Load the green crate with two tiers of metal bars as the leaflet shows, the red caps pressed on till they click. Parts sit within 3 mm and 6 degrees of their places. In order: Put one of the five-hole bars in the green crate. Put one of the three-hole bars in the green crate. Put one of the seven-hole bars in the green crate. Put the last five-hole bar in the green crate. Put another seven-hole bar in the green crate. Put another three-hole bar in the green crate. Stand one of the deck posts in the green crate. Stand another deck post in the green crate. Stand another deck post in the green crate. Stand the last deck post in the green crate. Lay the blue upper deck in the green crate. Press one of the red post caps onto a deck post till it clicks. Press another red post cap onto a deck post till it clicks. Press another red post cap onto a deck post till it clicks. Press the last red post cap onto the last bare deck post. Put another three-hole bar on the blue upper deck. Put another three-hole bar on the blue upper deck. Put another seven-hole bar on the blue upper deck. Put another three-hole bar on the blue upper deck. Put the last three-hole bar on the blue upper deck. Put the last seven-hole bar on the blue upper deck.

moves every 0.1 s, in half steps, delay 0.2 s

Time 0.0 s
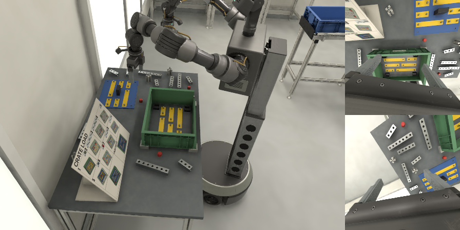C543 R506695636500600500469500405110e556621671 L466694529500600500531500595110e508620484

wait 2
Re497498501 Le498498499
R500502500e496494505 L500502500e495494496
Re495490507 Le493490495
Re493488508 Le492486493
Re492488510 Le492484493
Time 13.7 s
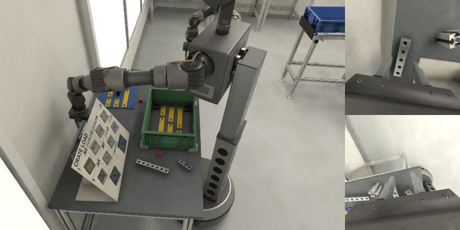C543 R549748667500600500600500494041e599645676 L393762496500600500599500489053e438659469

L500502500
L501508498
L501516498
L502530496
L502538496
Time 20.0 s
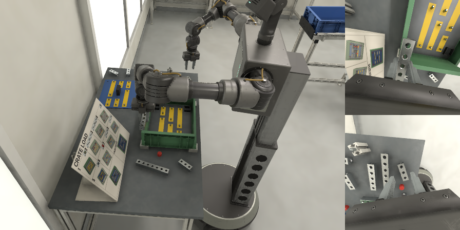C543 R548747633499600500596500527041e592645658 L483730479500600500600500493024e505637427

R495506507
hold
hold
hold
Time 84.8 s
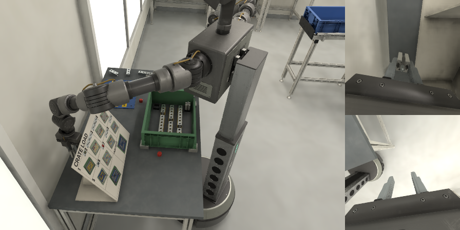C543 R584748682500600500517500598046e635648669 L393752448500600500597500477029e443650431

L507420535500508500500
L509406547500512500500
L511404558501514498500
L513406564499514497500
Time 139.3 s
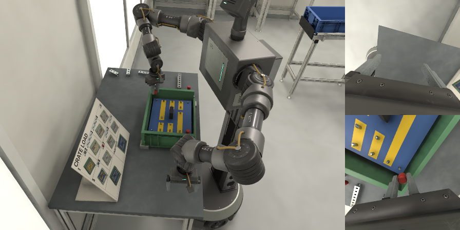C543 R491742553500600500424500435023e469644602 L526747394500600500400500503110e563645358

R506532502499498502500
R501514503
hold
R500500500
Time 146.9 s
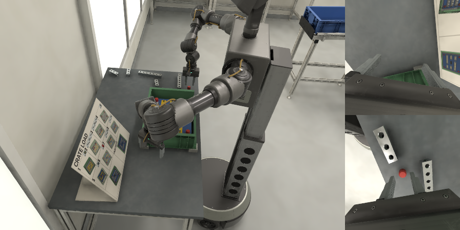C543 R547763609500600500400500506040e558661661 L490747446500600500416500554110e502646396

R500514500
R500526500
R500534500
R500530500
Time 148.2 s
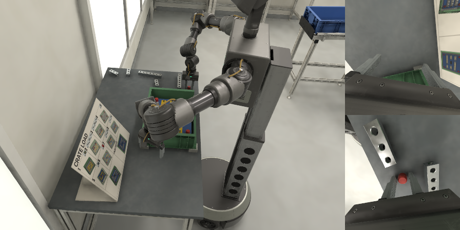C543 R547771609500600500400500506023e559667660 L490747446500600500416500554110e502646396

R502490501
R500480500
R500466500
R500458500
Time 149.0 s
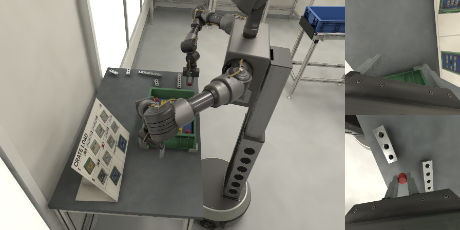C543 R547762610500600500400500506023e559660661 L490747446500600500416500554110e502646396

hold
hold
R500494494500502500500
R500488483500506500500
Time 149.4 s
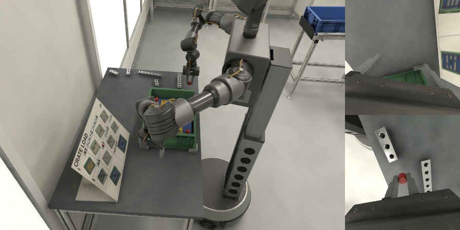C543 R547761610500600500400500506023e559660661 L490747446500600500416500554110e502646396

R498476469500512500500e462480476
R495464453500516500500e446474463
R493450437500522500500
R493442426501528498500
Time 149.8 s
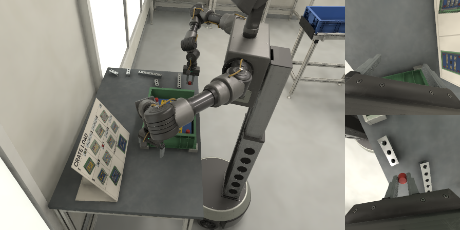C543 R547756603499600499401500514023e552656657 L490747446500600500416500554110e502645396

R492436419501532498500
R493436417500532500500
R492438413500534500500
R493444411501534498500e431438390
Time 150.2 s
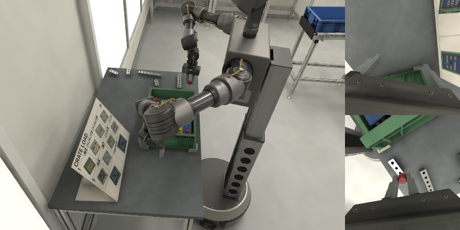C543 R545743587499600500406500535023e535647641 L490747446500600500416500554110e502645396

R492460408501534498500
R491476406500536500500
R492494415500534500500
R495510429498528499500
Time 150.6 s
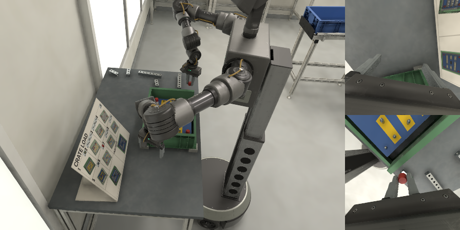C543 R543734568500600500418500557023e522638617 L490747446500600500416500554110e502645396

R496530442497524501500
R495546453499518502500
R497556464500514500500
R498556473500510500500e495550470
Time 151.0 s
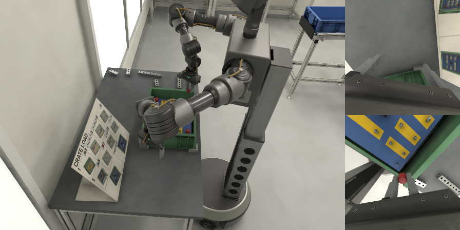C543 R542740555500600500429500571023e517644603 L490747446500600500416500554110e502645396

R498542484
R499526493499502502500
R501512498
R502504501
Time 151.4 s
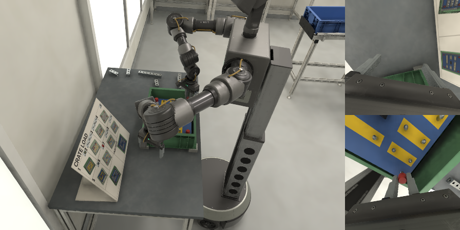C543 R541749550500600500433500574023e516651598 L490747446500600500416500554110e502645396

hold
hold
R500504500
R500508500501502498500
R499512502
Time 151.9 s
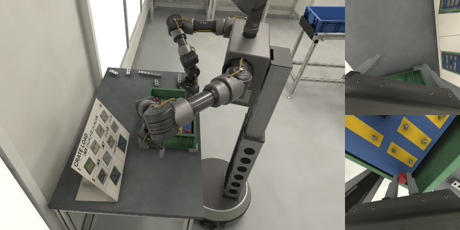C543 R541750550500600500433500574023e516653598 L490747446500600500416500554110e502645396

R499516502
R500520500
R501520498
R500514500
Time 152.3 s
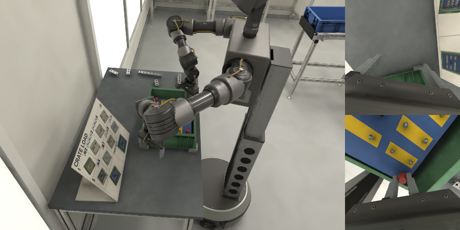C543 R541753551500600500434500575023e517656598 L490747446500600500416500554110e502645396

R500508500
R500508500
hold
R500508500498500499500
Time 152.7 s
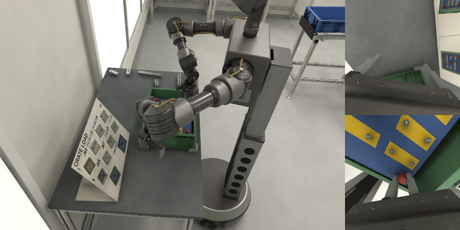C543 R541754550500600500434500575023e517657598 L490747446500600500416500554110e502645396

hold
hold
R500504500
R500500500500500500515
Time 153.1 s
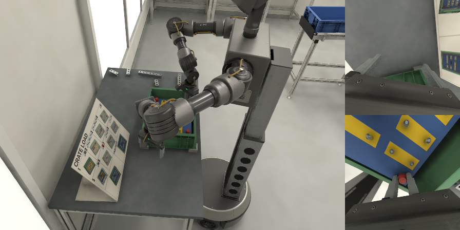C543 R541754550500600500434500575023e517657599 L490747446500600500416500554110e502645396

hold
hold
hold
R500498500
R499490502
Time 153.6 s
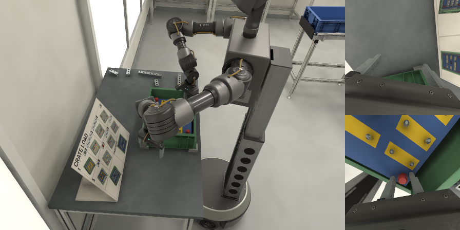C543 R541755550500600500434500575038e517657599 L490747446500600500416500554110e502645396

R501480503
R500462504
R501444507
R500434517500502500500
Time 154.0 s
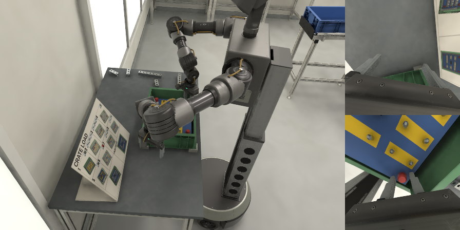C543 R541752551500600500434500575038e517653599 L490747446500600500416500554110e502645396

R500432526500504500500
R502446538500506500500
R501464550500508500503
R501484567501510498500e523476570
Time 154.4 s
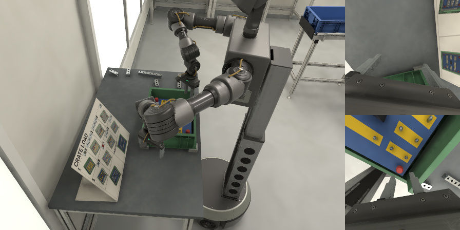C543 R541738555500600500435500576038e518641605 L490747446500600500416500554110e502645396

R501498582501512498500
R500508595500514500500
R501512598500514500500
R501514587500512500500
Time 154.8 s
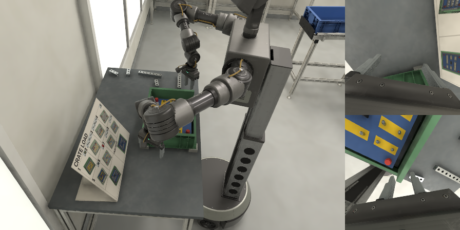C543 R541735570500600500441500581041e525638624 L490747446500600500416500554110e502645396

R501510572500510500500
R500506548502506501500
R499504528502504501500
R500502511
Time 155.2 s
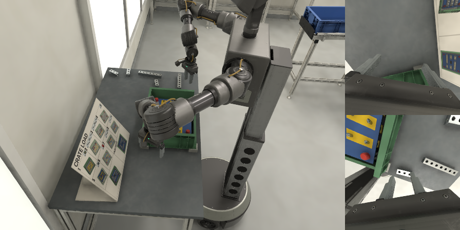C543 R542737587500600499448501586041e536641641 L490747447500600500416500554110e502645396

hold
hold
hold
B502500506
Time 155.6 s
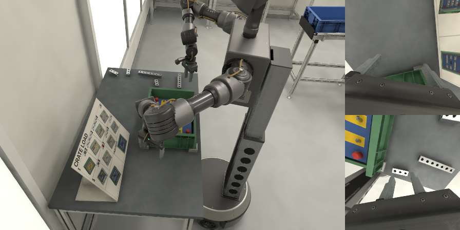C543 R542738589500600500449500586041e537641643 L490747446500600500416500554110e502645396

B507500517
B512500530
L497502497 B516501541
R494502498 B519501553
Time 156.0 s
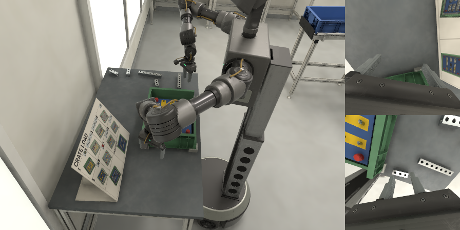C543 R536738587500600500445500584041e529641640 L491747442500600500413500550110e505645392

R497500497 L500502496 B523501561
B526502567
B528502573
R499500497 B529502576
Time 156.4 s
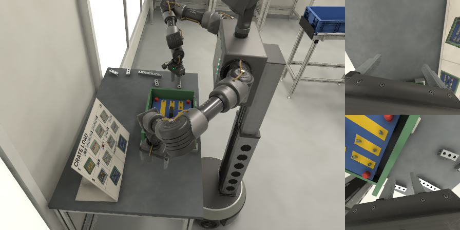C543 R515738574500600500431500573041e498641625 L496747423500600500406500534110e519645377

B530502577
B529502577
L503500499 B528502574
B527502569
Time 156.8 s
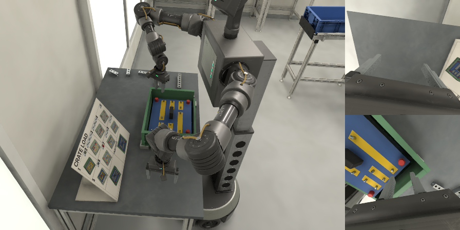C543 R491738552500600500416500555041e463641598 L508747401500600500401500511110e541645362

B524502562
B521501554
R501500503 L499498502 B517501543
B513501533
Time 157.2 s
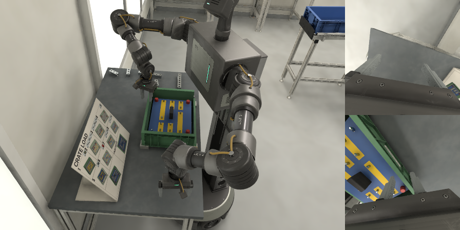C543 R475738530500600500407500538041e439641570 L521747385500600500400500492110e562646353

B508501521
L500498504 B504501509
R502500505 L498498504
hold
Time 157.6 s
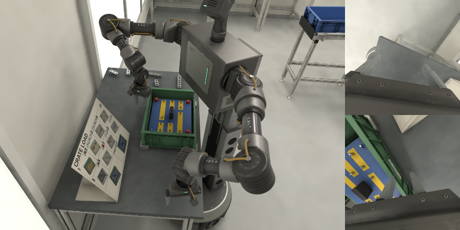C543 R471738522500600500405500531041e432641559 L526747380500600500401500485110e569645351

hold
hold
hold
R491500501 B500500500
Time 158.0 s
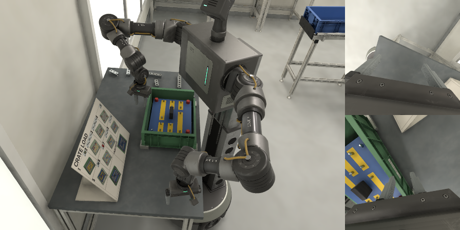C543 R471738523500600500405500531041e432641560 L526747381500600500401500485110e568645351

R478502506
R458506513
R437508517
R416510520
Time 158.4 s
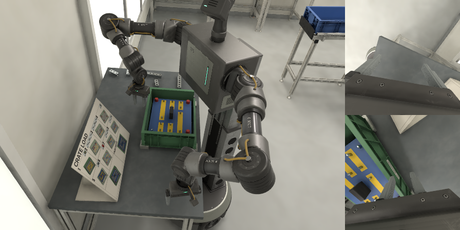C543 R466739524500600500405500531041e432641565 L526747381500600500401500485110e568645351

R402512523
R394514526
R392514527e509500547
R392520527e506498533
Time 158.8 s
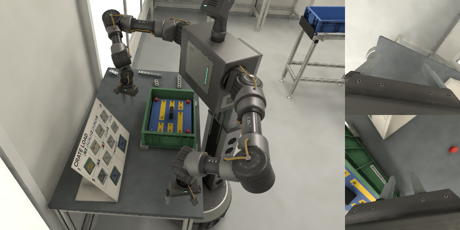C543 R447741528500600500405500531041e433642580 L526747381500600500401500485110e568645351

R395526524e504510517
R399540526e501524507
R404550523e498530495
R407556521
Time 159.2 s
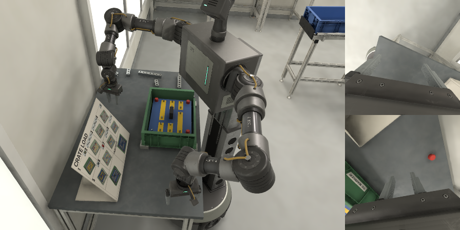C543 R425747534501600500405501531041e434644584 L526747381500600500401500485110e568645351

R414560521
R426552517
R439542512
R458528507
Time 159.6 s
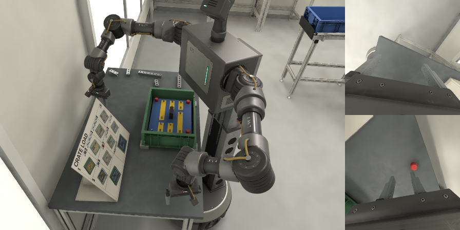C543 R406759539501600500405501531041e434652580 L526747381500600500401500485110e568646351

R476518505
R488508502
hold
hold
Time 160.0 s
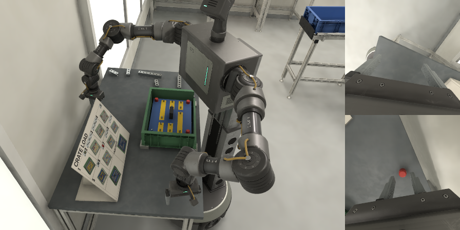C543 R400763540500600500405500531041e433655576 L526747381500600500401500485110e568646351

hold
R500506500
R502516501
R503528499
R503534499
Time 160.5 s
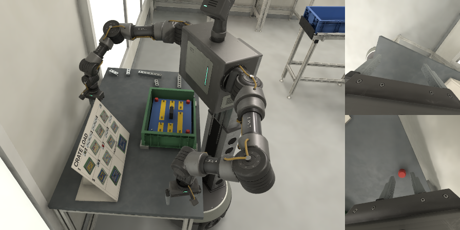C543 R400764540500600500405500531041e433656576 L526747381500600500401500485110e568646351

R503530499
R502522501
hold
hold
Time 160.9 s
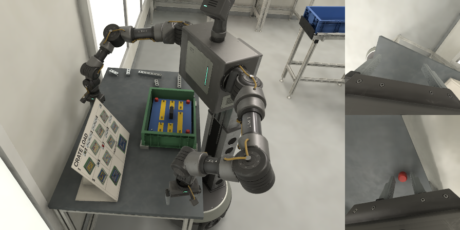C543 R400770540500600500405500531041e434661574 L526747381500600500401500485110e568646351

hold
R500500500500500500460
hold
hold
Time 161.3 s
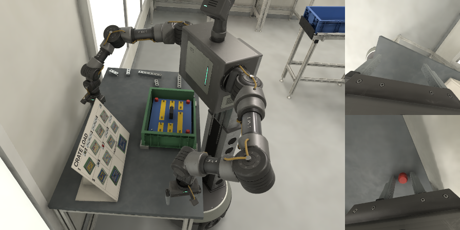C543 R401771540500600500405500531041e434661574 L526747381500600500401500485110e568646351

hold
hold
hold
R500494500
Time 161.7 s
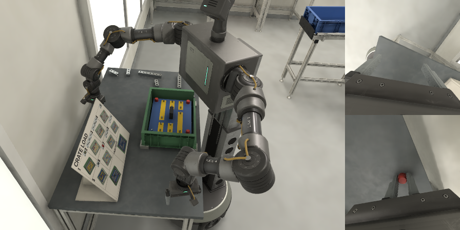C543 R401771540500600500405500531022e434661574 L526747381500600500401500485110e568646351

R500486500
R500474500
R502460501
R500456500
R500466500
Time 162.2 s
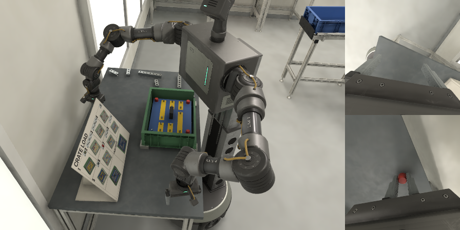C543 R401767540500600500405500531022e433657576 L526747381500600500401500485110e568646351

R500480500
hold
hold
hold
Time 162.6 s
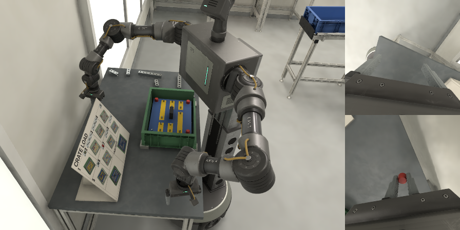C543 R401761540500600500405500531022e433654577 L526747381500600500401500485110e568646351

hold
R508496501500502500500
R519494501500506500500
R539488501500512500500
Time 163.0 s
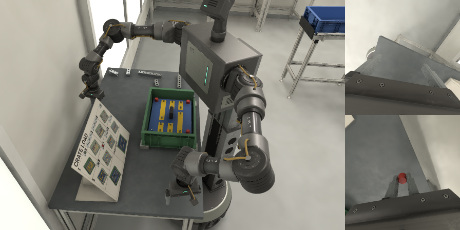C543 R401761540500600500405500532022e433654577 L526747381500600500401500485110e568646351

R556480499500518500500
R575472496500526500500e505480535
R592470492500530500500
R599468486501534498500
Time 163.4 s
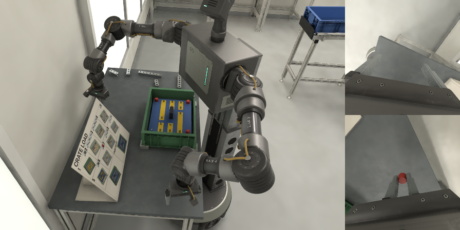C543 R412757540500600500410500544022e434651584 L526747381500600500401500485110e568646351

R598466482501534498500
R600466476501536498500
R598466471501538498500
R597466464501538498500e490488466
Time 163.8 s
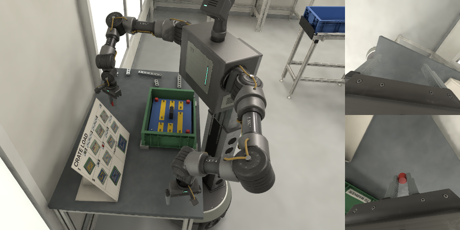C543 R433750536499600500424499565022e435649588 L526747381500600500401500485110e568645351

R595466459500538500500e487486447
R591466453500538500500e486484427
R588466447501538498500e488484413 Le498502499
R584466442501538498500e491482399 Le498498499
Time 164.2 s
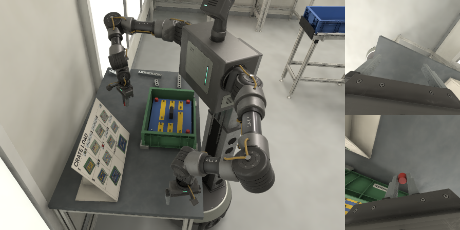C543 R453743528499600500445499583022e433646577 L526747381500600500401500485110e568646351

R582468436501538498500e497482386 Le498498499
R578472430501538498500e507470371
R575478427500536500500e517458364
R569484427500536500500e526468372
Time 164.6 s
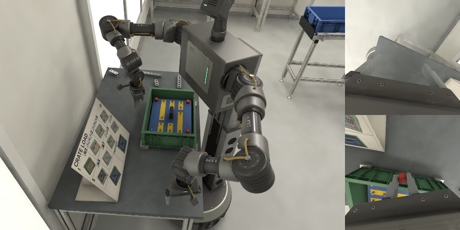C543 R470736514500600500469500595022e432641553 L526747381500600500401500485110e568645351

R563488424500536500500e532484384
R551498434500530500500e528498410
R540512445498522499500e527514429
R529532460498516499500e519530449
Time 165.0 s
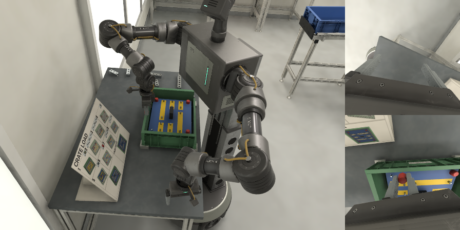C543 R483734499499600501493499600022e438637528 L526747381500600500401500485110e568646351

R522550468498514499500
R514558477500510500500
R509558482500506500500
R506544490500504500500
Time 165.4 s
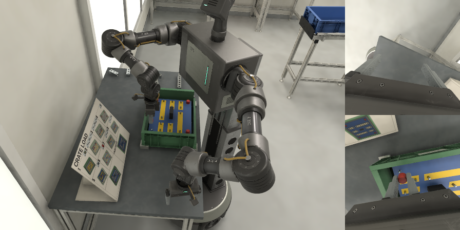C543 R487743491500600501504499600022e442646519 L526747381500600500401500485110e568645351

R505528493
R501512498
hold
hold
